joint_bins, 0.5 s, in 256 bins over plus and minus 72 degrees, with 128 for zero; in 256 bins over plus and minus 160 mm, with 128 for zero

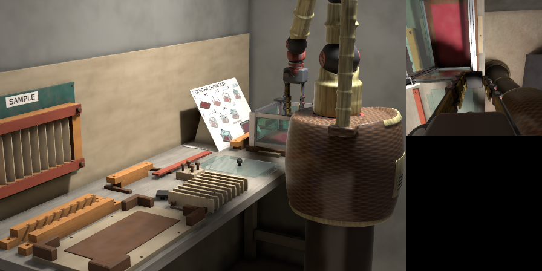R joints 55 -1 49 100 0 31 40, 287 -365 1052, 0 0 -100, -100 10 0, 43. Torso joints 391. Base. Camera -380 1958 1556, 41 -88 -25, -91 -42 -1

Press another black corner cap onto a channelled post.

128 128 128 128 128 128 128 112 128 128 128 128
